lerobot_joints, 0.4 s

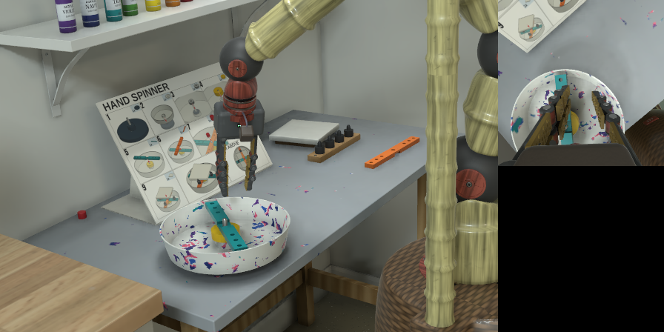R joints -26 -16 36 106 -15 43 67, 474 169 127, 25 -8 -97, -50 -86 -6, 39. Torso joints 25. Base. Camera -615 1110 703, 70 -63 -35, -69 -72 -8
{"j1.pos": -26.5, "j2.pos": -15.6, "j3.pos": 36.4, "j4.pos": 105.6, "j5.pos": -15.0, "j6.pos": 43.2, "j7.pos": 67.3, "grip.pos": 30, "t1.pos": 25.5, "forward.pos": 0.0, "left.pos": 0.0, "turn_left.pos": 0.0}

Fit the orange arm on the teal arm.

{"j1.pos": -9.0, "j2.pos": -20.6, "j3.pos": 35.8, "j4.pos": 110.8, "j5.pos": -1.9, "j6.pos": 38.2, "j7.pos": 48.9, "grip.pos": 30, "t1.pos": 25.5, "forward.pos": 0.0, "left.pos": 0.1, "turn_left.pos": 0.0}
